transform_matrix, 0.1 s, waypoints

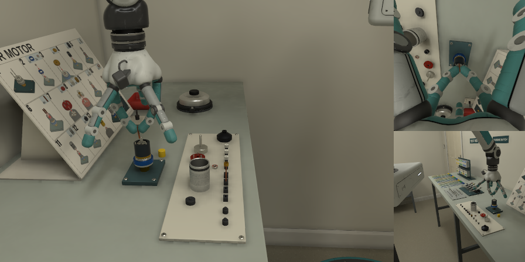R 537 400 969, 0 0 -100, 89 -46 0, 150, tips 0 -123 125, 110 -36 130, 5 7 147, -69 95 129, -7 -2 146. Camera 161 889 1212, 42 -82 -39, -90 -44 -3
matrix: 0.457 0.890 0.000 0.537 0.890 -0.457 0.000 0.400 0.000 0.000 -1.000 0.969; gripper: 0.150; thumb: 0.000 -0.123 0.125; index: 0.110 -0.036 0.130; middle: 0.005 0.007 0.147; ring: -0.069 0.095 0.129; little: -0.007 -0.002 0.146

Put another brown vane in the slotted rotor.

matrix: 0.464 0.886 0.003 0.537 0.886 -0.464 0.003 0.400 0.004 0.001 -1.000 0.968; gripper: 0.146; thumb: 0.000 -0.123 0.124; index: 0.112 -0.036 0.129; middle: 0.002 0.004 0.145; ring: -0.069 0.095 0.130; little: -0.002 0.001 0.143
